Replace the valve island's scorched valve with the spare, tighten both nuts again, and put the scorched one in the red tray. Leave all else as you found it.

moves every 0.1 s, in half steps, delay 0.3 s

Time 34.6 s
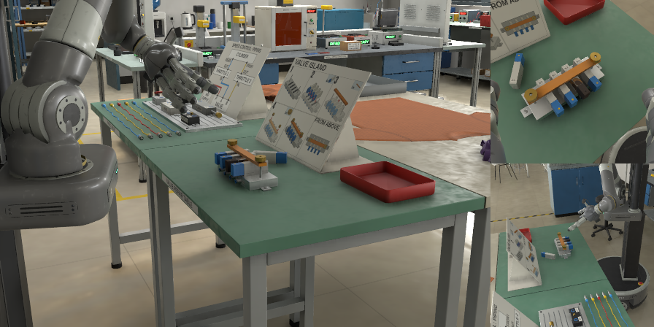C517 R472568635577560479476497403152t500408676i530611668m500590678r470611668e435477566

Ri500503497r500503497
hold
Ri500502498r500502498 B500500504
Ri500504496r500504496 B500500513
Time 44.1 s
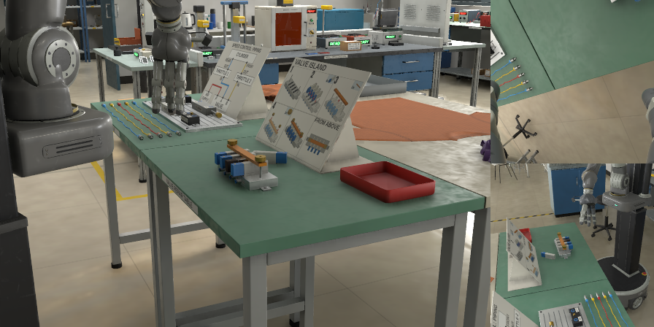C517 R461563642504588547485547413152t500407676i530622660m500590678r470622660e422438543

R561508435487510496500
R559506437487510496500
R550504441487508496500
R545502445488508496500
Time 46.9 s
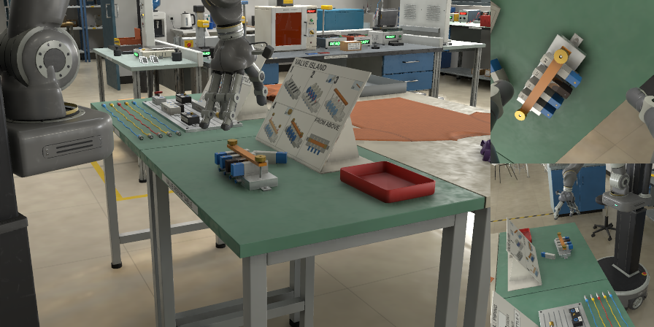C517 R502574602514598512439518423118t500426676i530621660m500567678r470621660e434441546

R511520508501526506500t500508499m500488500
R509522508501528508500t500509499m500488500
R509522508499528508500t500509500m500488500e508518538
R511522510497528506500t500510500m500488500e503520545
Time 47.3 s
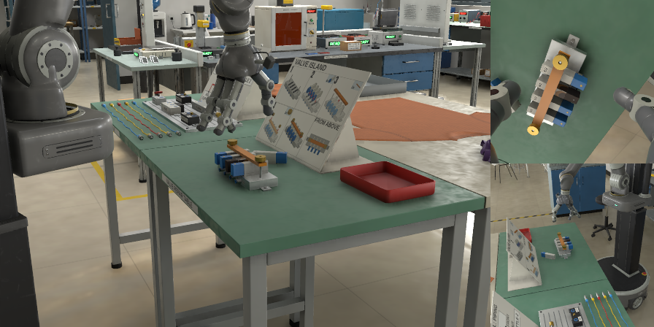C517 R503578603511599509425515435098t500433676i530621660m500554678r470621660e438444552

R509522510497528506500t500510500m500488500e498520548
R509522508499528504500t500510500m500490500e491522555
R509522508499528504500t500512500m500495500e484526558
R511522510499528504500t500512500m500496500e484530560
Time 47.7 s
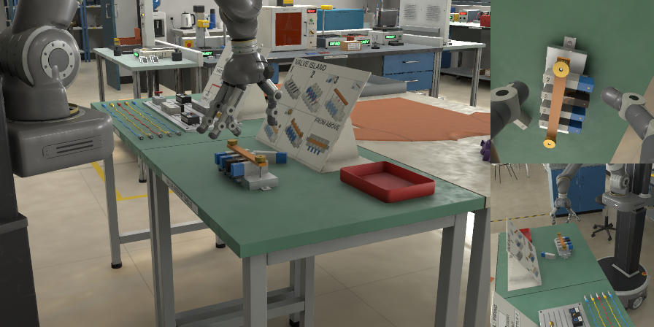C517 R505583605507600506412509453073t500443676i530621660m500539678r470621660e439448561

R509522508499528504500t500512500m500498500e484534560
R511522508497528504500t500512500e482538562
R509522508497528506500t500503500i500503497m500495499r500503497e483544564
R509520508497526506500t500511497i500501499m500480494r500501499e484546562
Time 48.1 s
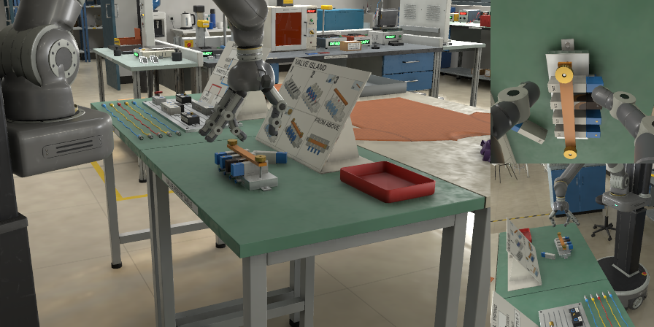C517 R507588607505600504404506474053t500456676i530621660m500531678r470621660e436455575

R509518508497522506500t500502500i500504496m500499500r500504496e485546556
R507512505497516504500t500511498i500502498m500490497r500502498e489538541
R504508503498510502500t500501501i500503497m500511503r500503497e492524525
R502502500
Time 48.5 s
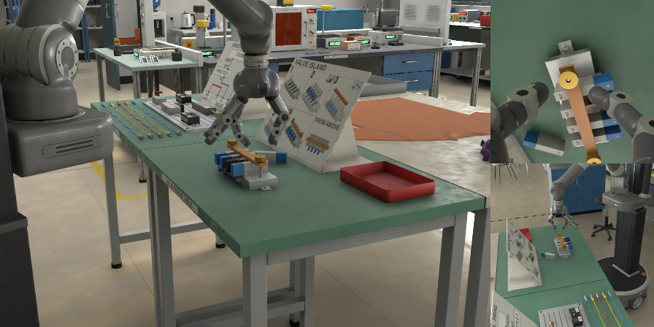C517 R509592609501600501400501494032t500465675i530620661m500520675r470620661e432465588

Ri500503497r500503497
R500500500i500503497r500503497
Ri500503497r500503497
Ri500504497r500504497
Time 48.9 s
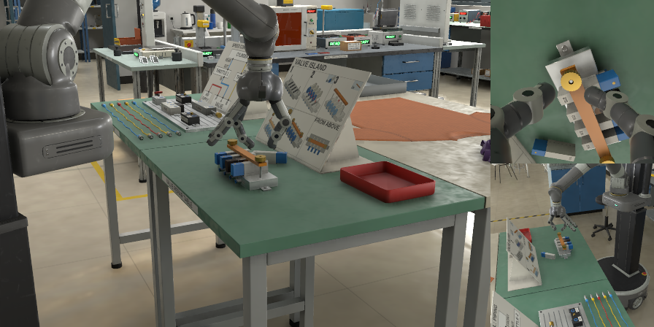C517 R510594609500600500400500501037t500468675i530618663m500529678r470618663e431468591

hold
R500506498
R500514498i500505496r500505496e498514512
R502524498i500505496r500505496e496524522
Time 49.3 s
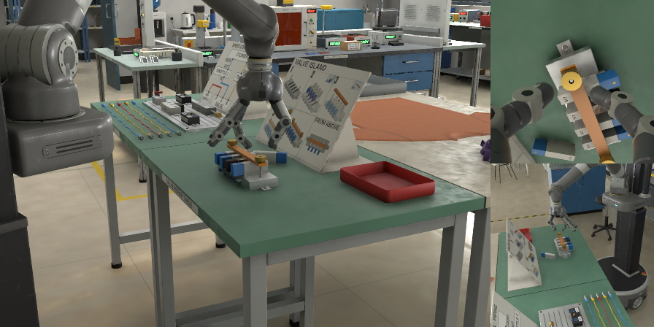C517 R510594609500600500400500501039t500468676i530617664m500530678r470617664e431468591

R500530500i500504496r500504496e495530528
R500526498t500508500m500492500e494528525
R500516498t500511500m500488500e493522519
R500508500t500511500m500488500e494512511
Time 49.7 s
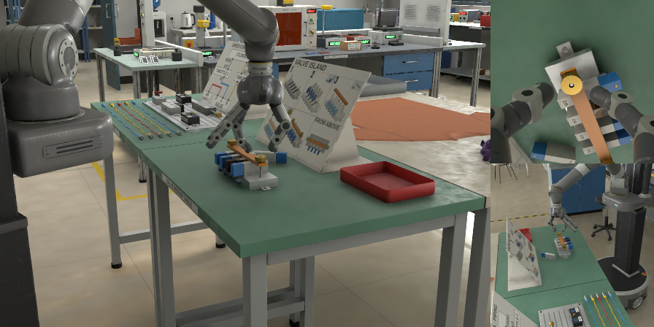C517 R510598609500600500400500501039t500468676i530623659m500530678r470623659e431473595

Rt500505500m500497500
Rt500502499i500503497m500496498r500503497
Rt500505498i500499500m500490496r500499500
Rt500507497i500495504m500485494r500495504
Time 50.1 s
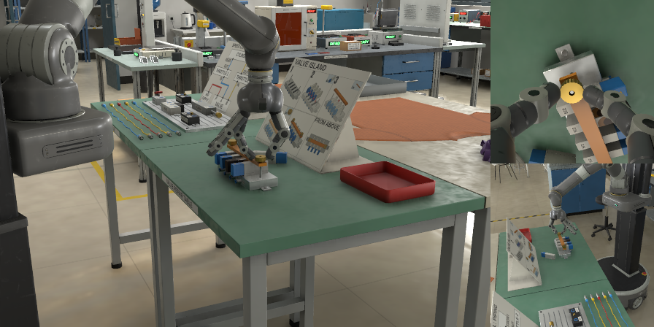C517 R510601609500600500400500501022t500476676i530621661m500521679r470621661e430476598

R500500500500474500500i500494505m500486495r500494505
R500500500500426500500t500509497i500495504m500485495r500495504
R500500498500394500500i500496502m500486495r500496502
R500500498500384500500i500497502r500497502
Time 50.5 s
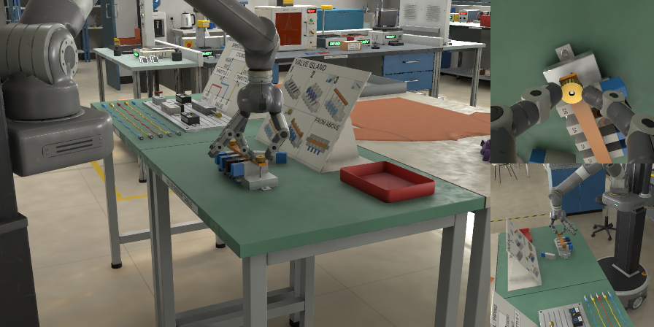C517 R510601609500600500400500493020t500477675i530613667m500520677r470613667e430475597

R500500500500382500500i500498502r500498502
R500500500500384500500i500494503r500494503
R500500500500384500500i500497502r500497502
R500500500500384500500i500499500r500499500
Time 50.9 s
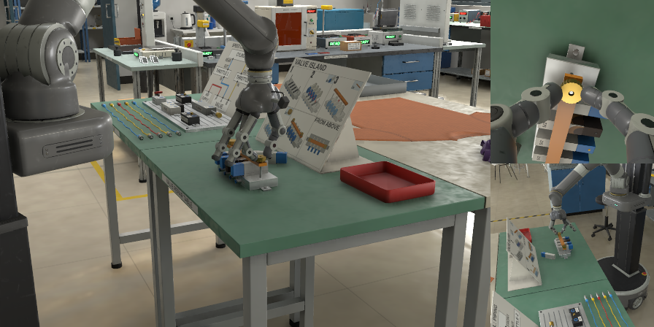C517 R510601609500600500440500420019t500477675i530610669m500520677r470610669e437468589

R500500500500384502500
R498500500500384502500
R498500500500384500500
R498500498500384500500
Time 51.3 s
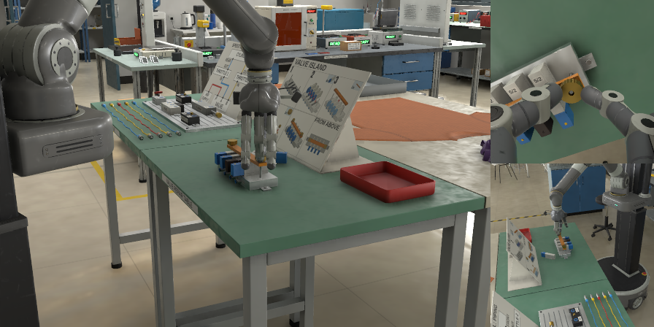C517 R510601609501600500515500401019t500477675i530602674m500520677r470602674e444463581

R498500498500384502500
R498502498500384502500
R498502498500386502500
R498500498500386502500
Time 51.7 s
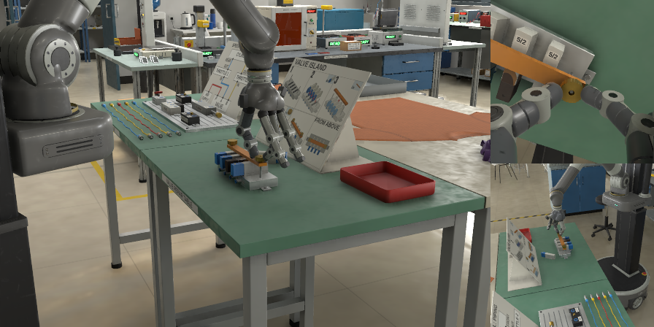C517 R510601609501600500592499460019t500477675i530601674m500520677r470601674e451461573

R498502498500384502500
R498502498500384500500
R498502498500384500500t500506498i500507495m500489497r500507495
R501502496500384502500
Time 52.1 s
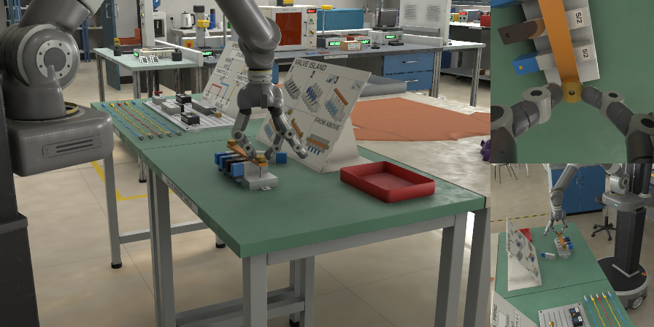C517 R510601609500600500588500547019t500478675i530601674m500520677r470601674e457460565

R501502496500386502500t500505498i500509494m500491497r500509494
R500502498500388500500
R500502498500390500500i500509494m500490497r500509494
R500502498500390500500
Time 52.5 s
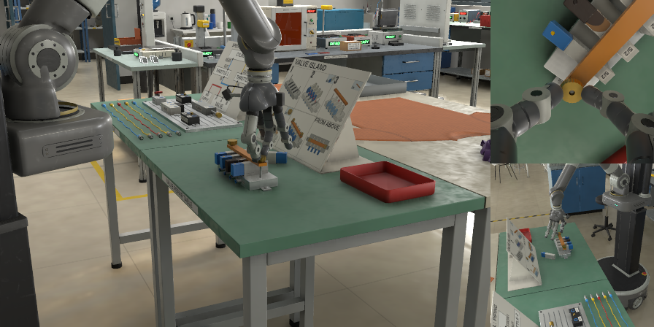C517 R510600609500600500529500596019t500478675i530602674m500520678r470602674e464461558

R500502498500390500500
R500502498500390500500
R500502498498390500500
R500502498498392500500
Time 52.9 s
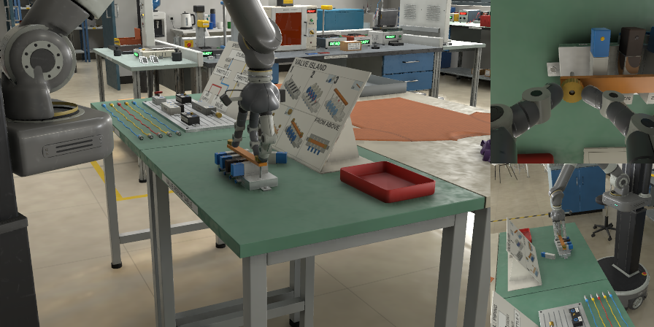C517 R510600609500600500447500585019t500478675i530607671m500520678r470607671e469462552

R500502498500394500500
R500502498500394500500
R500502498500398500500t500504499i500505497m500492497r500505497e529520468
R500502500500428502500t500502500i500502499m500496499r500502499
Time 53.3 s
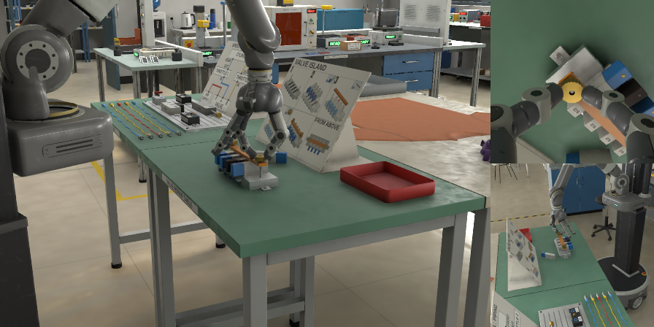C517 R510600609500600500400500507019t500478675i530607671m500520678r470607671e474464546

R502502500500464502500t500499500i500499500m500501500r500499500
R500502500500488500500t500498500m500502500
R500502500t500497500i500499501m500503500r500499501
Rt500496500m500504500
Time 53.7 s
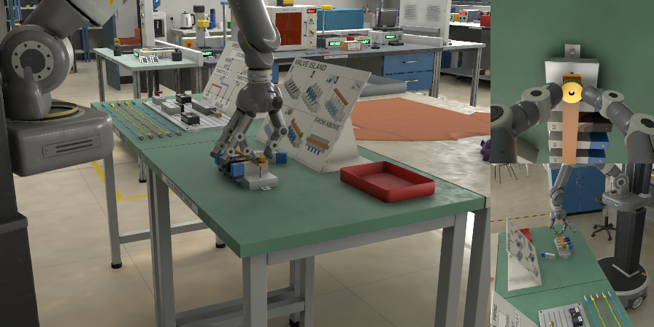C517 R510600609500600500412500453021t500477675i530608670m500521678r470608670e478467541

R500502500500500500500t500494500i500512492m500506500r500512492
Rt500496500i500510493r500510493
Rt500497500i500514490r500514490
R500500500500508500500i500507494m500501500r500507494
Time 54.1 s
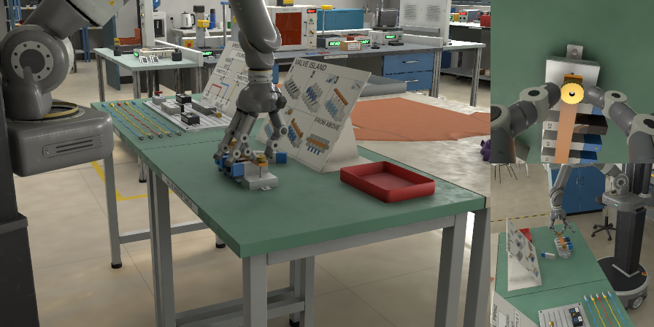C517 R510601609500600500412500452029t500473675i530606671m500525678r470606671e478467541

R500500500500546500500i500509493r500509493
R500500500500586500500i500507494r500507494
R500500500500604500500i500506495r500506495
R500498500500606500500
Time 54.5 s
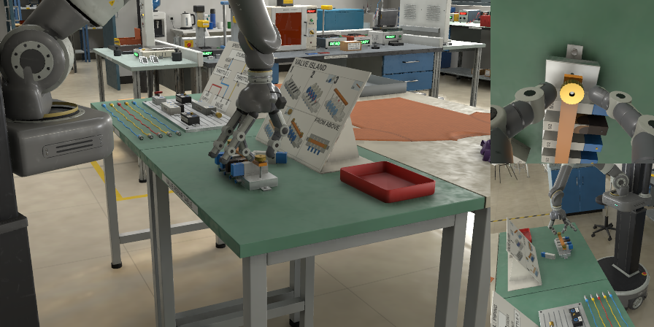C517 R510601609500600500409500458035t500470675i530617663m500528678r470617663e478467542

R500498500500606500500
R500500500500608500500i500501499
R500500500500610500500
R500500500500610500500
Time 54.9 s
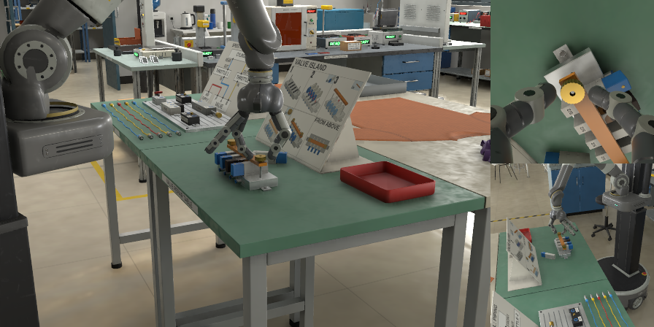C517 R510601609500600500410500544035t500470675i530624657m500528678r470624657e473464548

R498500500500610500500
R498498498500610500500e478494523
R500500498500610500500
R500500500500610500500
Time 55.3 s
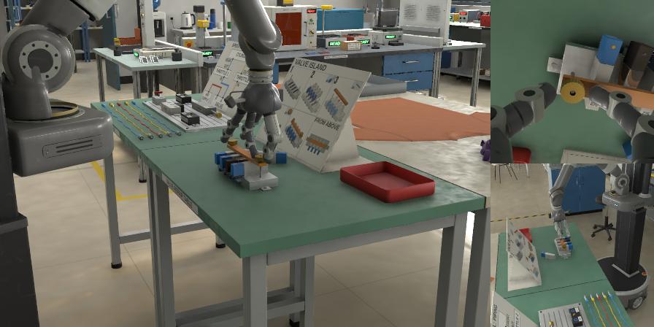C517 R510601609500600500464500593035t500470675i530625657m500528678r470624657e468462554

R500500502500610500500
R500500500500612500500
R500500498500616500500
R498500500500616500500
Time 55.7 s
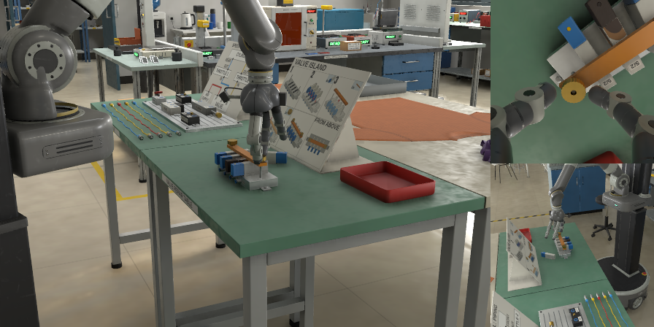C517 R510601609500600500547500588035t500470675i530625657m500528678r470624657e462461560

R498500502500614500500
R500500500500616500500
R500500500500616500500
R500500500500616500500
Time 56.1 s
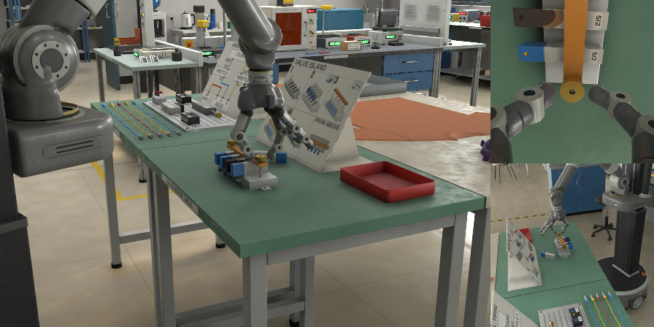C517 R510601609500600500600500507035t500470675i530625657m500528678r470624657e456460567

R500500500498614500500
R500500500498614500500
R500500500500616498500
R500500500500616498500
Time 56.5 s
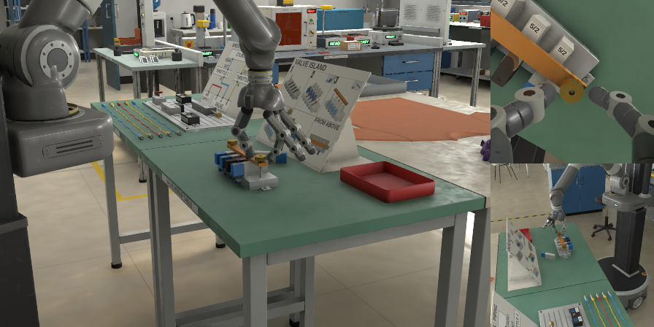C517 R510601609500600500575500434035t500470675i530625657m500528678r470624657e450462575

R500500500500614500500e472514534
R500500500500614500500
R500500500498616500500
R498500500498616500500
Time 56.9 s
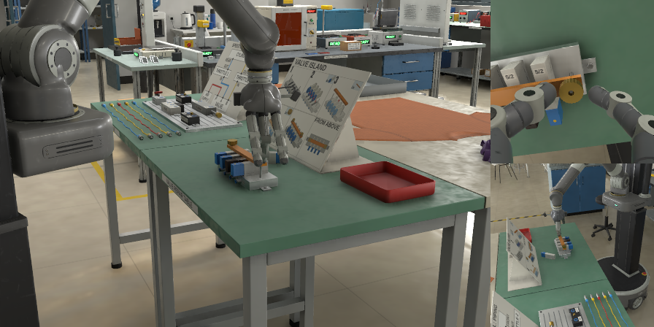C517 R510601609500600500496500400035t500470675i530625657m500528678r470624657e443464583

R500500500500616500500
R500502498500616500500e470528536
R500502498500602500500t500505500m500494500
R500500500498562500500t500511500m500488500
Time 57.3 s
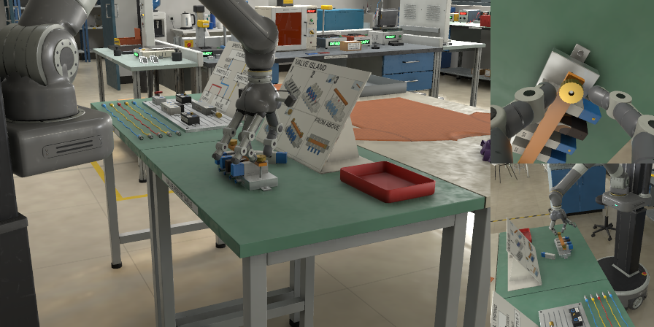C517 R510601609500600500413500451035t500470675i530625657m500528678r470624657e435470591

R500500500498526500500m500488500e485516518
Rt500500501m500498499
Rt500502498i500497503m500493496r500499501
R500502500t500505497i500493506m500487494r500494505
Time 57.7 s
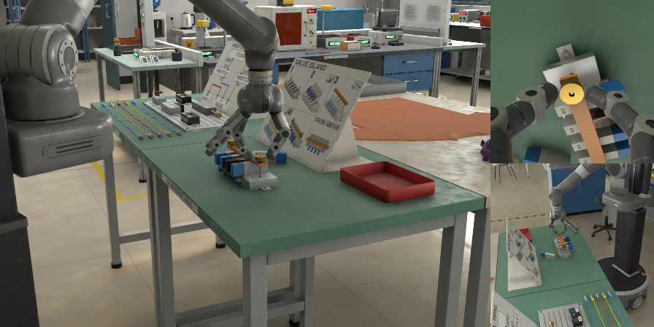C517 R510601609500600499400500501023t500476676i530625657m500522679r470624657e430475597

Rt500508497i500493506m500486495r500492507
R502500500500484500500t500509497i500492506m500486495r500492506
R502500500500440500500i500492506r500492506
R500500500502400500500i500492506r500492506
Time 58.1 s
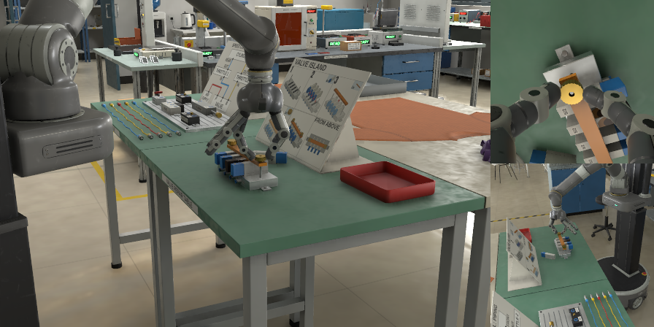C517 R510601609500600499400500501023t500476675i530621661m500521678r470621660e430475597

R500500500502386500500i500492505r500492505
R500500500500384500500i500492505r500492505
R500500500500382500500i500492505r500494504
R500500500500384500500i500492505r500493504
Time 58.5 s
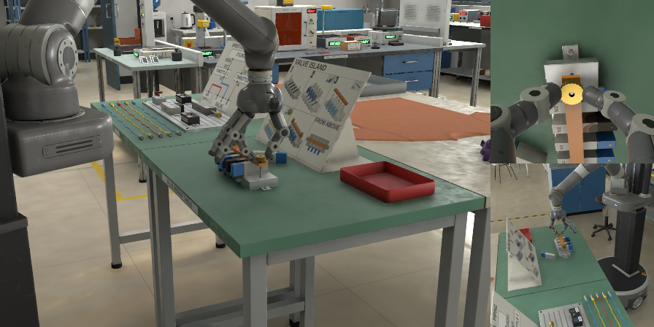C517 R510601609500600500419500441022t500476675i530610668m500521677r470610668e436469591

R498500500500384500500
R498500500500384502500r500497501
R498500500500384502500r500497501
R498500500500384500500
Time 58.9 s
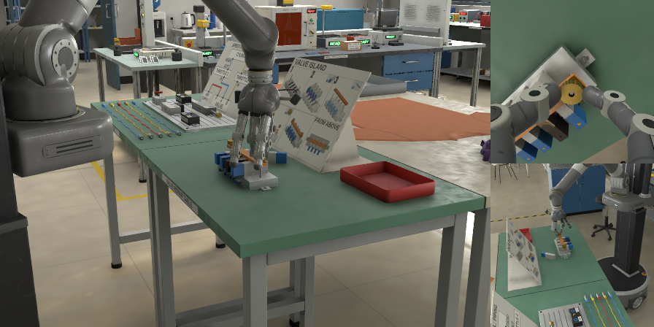C517 R510601609501600500497500400022t500476675i530601674m500521677r470602674e443464582

R498500498500384500500r500496502
R498500498500384502500r500496502
R498500498500384502500
R499500496500384500500
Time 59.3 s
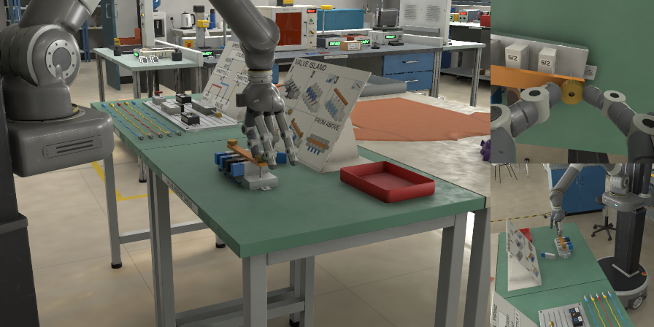C517 R510601609501600500568499427022t500476675i530600675m500521677r470599674e449461574

R499500496500386500500
R499500496500386502500
R499500496500384502500
R501500496500384500500
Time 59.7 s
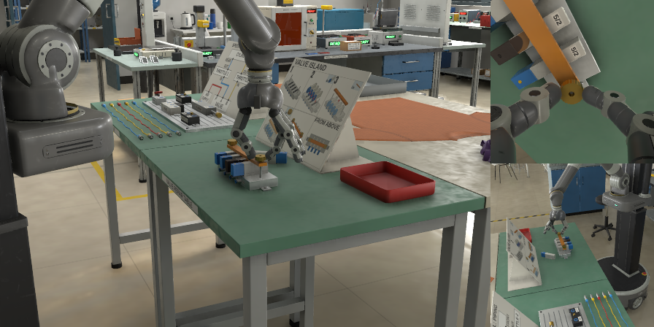C517 R510601609501600501598499519022t500476675i530600675m500521678r470596676e456460567

R501500496500384500500
R501500496498384500500
R501500496498388500500
R503500496500390500500
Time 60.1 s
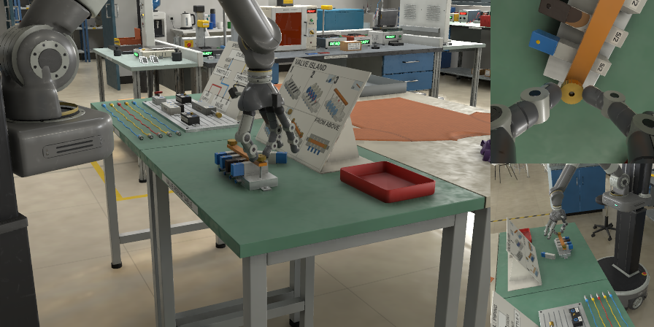C517 R510601609500600501546499589022t500476675i530600675m500521678r470595676e462460560

R503500496500390502500
R502500498500390502500
R502502498500390500500
R502502498500390500500
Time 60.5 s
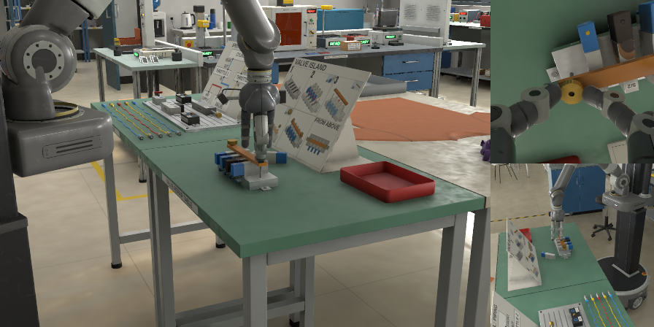C517 R510600609500600500472500596022t500476675i530600675m500521678r470595676e468462553

R502500498500392500500
R502502500500394500500
R502502500500396500500
R500502500500396500500e530520466
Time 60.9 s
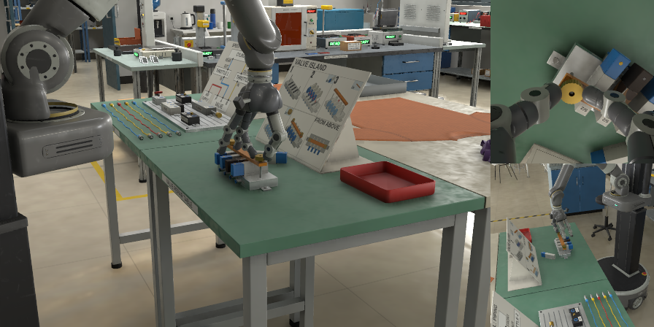C517 R510600609500600500409500542022t500476675i530600675m500521678r470595676e473464547

R500502500500416500500t500504499m500493498e532524463
R500500500500454500500t500501500m500500501
R500502500500482500500t500498500m500501500
Rt500497500m500502500
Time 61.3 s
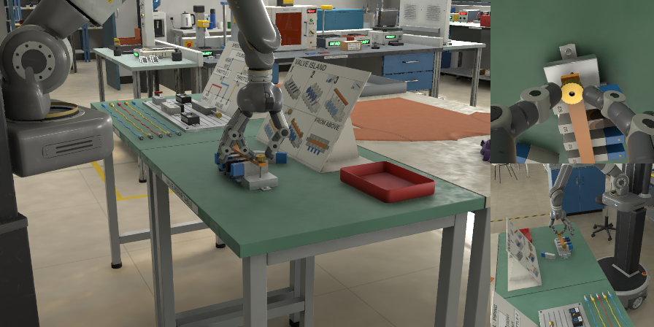C517 R510600609500600500409500459022t500476675i530600675m500522678r470595676e479468540

Rt500496500m500503499
Rt500496500
Rt500498500i500502499m500503500r500502499
Rt500498500i500513492r500515492
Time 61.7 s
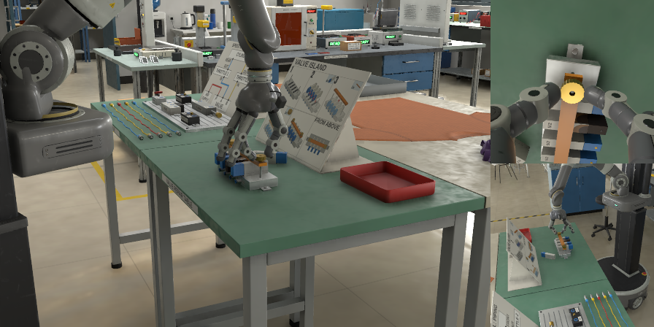C517 R510601609500600500412500452028t500474675i530600675m500524678r470595676e480468540

R500500500500508500500i500514491r500520488
R500500500500546500500i500513491m500501500r500520487e482486521
R500500500500586500500t500499500i500512491r500514490
R498498502500602500500i500511491m500501500r500510492
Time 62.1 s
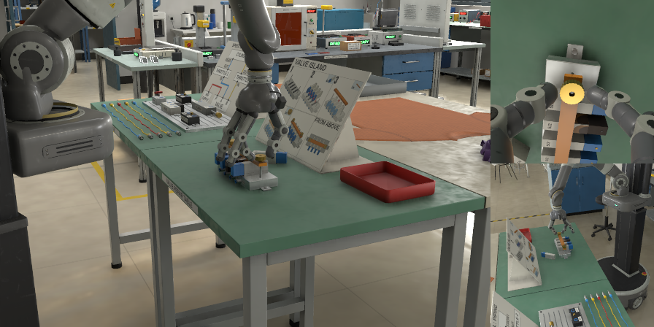C517 R510601609500600500411500454033t500471675i530609669m500527678r470608670e479468540

R500498500500604500500i500508493r500506495
R500500498500608500500i500505496
R500500500500610500500r500504496
R500500500500610500500r500503497
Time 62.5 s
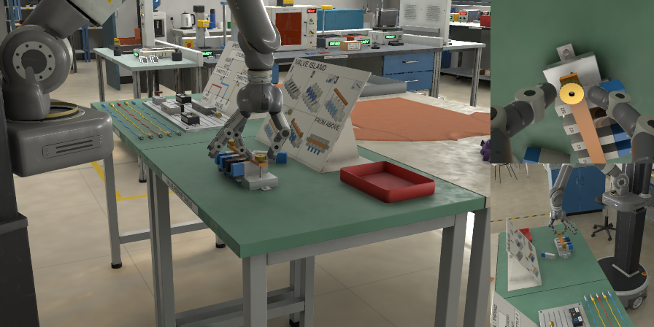C517 R510601609500600500401500515034t500470675i530621660m500528678r470622660e474465546

R500500498500610500500
R500500500500610500500r500503497
R500498500500610500500
R500500500500612500500
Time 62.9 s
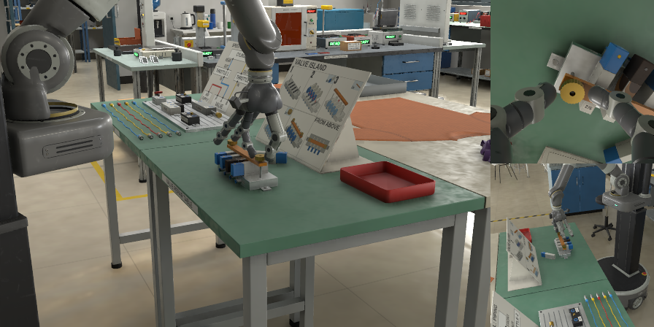C517 R510601609500600500455500589034t500470675i530625657m500528678r470622659e469462552

R500500500500612500500r500504496
R498500500500614500500
R498498500500616500500
R500500500500616500500
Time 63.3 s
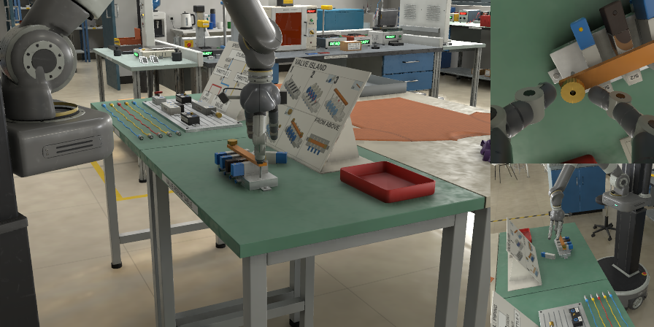C517 R510601609500600500529500596034t500470675i530625657m500528678r470622659e464461558

R500500500500616500500
R500500500500614500500
R500500500500614500500
R498500500500616500500
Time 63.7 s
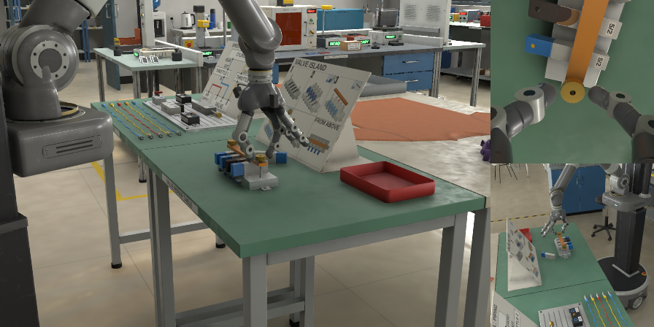C517 R510601609500600500596500527035t500470675i530625657m500528678r470622659e457460565

R500500500500616500500
R500500500498614500500
R500500500498616500500
R500500500500616498500
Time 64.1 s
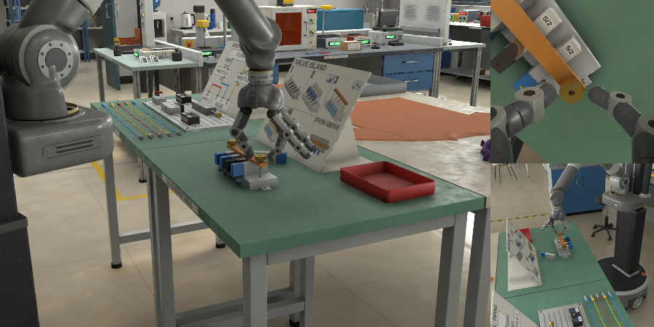C517 R510601609500600501587501451035t500470675i530625657m500528678r470622659e451461573

R500500500500614498500
R500500500500614500500
R500502500498616500500
R500500500498616500500
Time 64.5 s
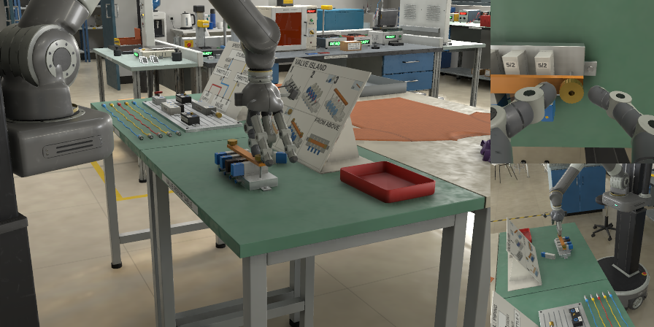C517 R510601609500600500516500401035t500470675i530625657m500528678r470622659e444464581

R500500500500616500500
R500500500500616500500
R500502500498614500500
R500502500498598500500t500506500m500493500r500503498
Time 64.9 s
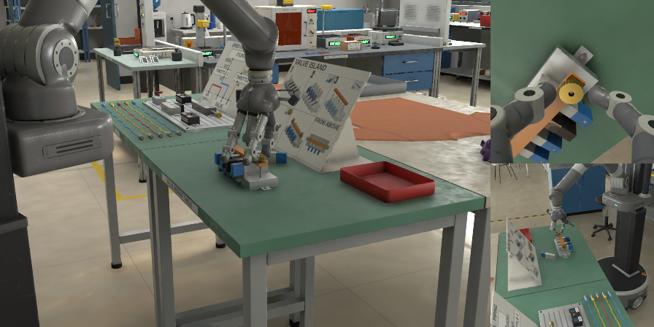C517 R510601609500600500425500434035t500470675i530625657m500528678r470622659e436469590

R500500500500558500500t500511500m500488500
R500500498500524500500t500511500m500488500
Rt500500499m500498499r500501499
Rt500501499i500498501m500494497r500497502
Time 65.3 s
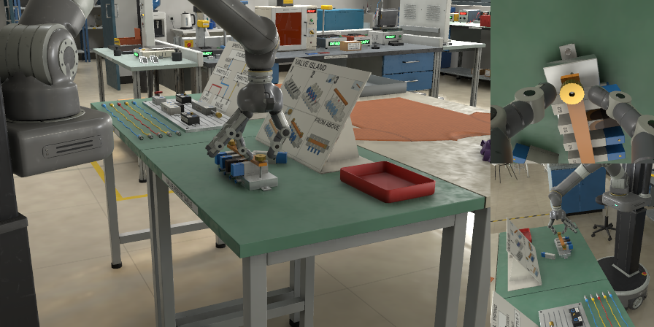C517 R510601609500600499400500495029t500473676i530625657m500525678r470623658e430475597

Rt500505497i500494505m500488494r500493506
Rt500508497i500493506m500487495r500492506
R500498500500480500500t500509497i500492506m500486495r500492506
R500498498500436500500i500492506r500492506
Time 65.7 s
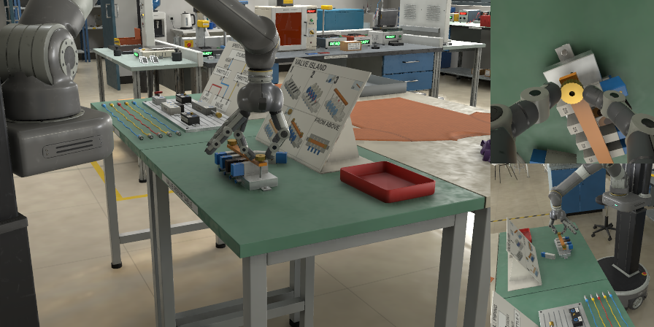C517 R510601609499600500400499501022t500476675i530622659m500521678r470621660e430476598

R500500498500398500500i500492506r500492505
R500498500500384500500i500492505r500492505
R500498500500384500500i500492505r500492505
R500500500502384500500i500492505r500492505
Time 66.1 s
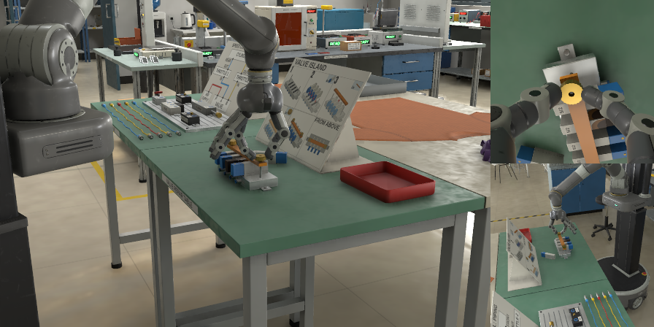C517 R510601609500600499405500469021t500476675i530614666m500520677r470613666e433472594

R500498500502384502500i500492505r500492504
R500498500500384500500i500493504r500491504
R500500500500384500500
R500498500500384500500
